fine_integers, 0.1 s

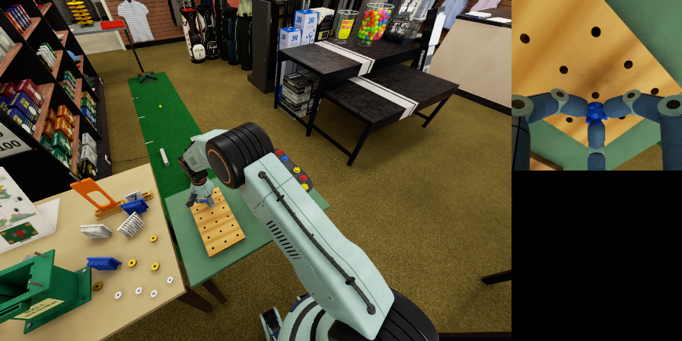R 543 235 44, -1 0 -100, 92 39 -1, 18, tips 0 -18 132, 14 8 131, -15 8 131. Base. Camera 45 184 773, 62 -22 -76, -34 -94 0
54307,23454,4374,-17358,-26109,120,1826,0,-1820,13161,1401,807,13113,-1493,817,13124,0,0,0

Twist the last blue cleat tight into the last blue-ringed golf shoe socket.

54623,22300,8641,-16321,-26774,124,381,0,-1170,12812,492,251,12511,-525,308,12525,0,0,0
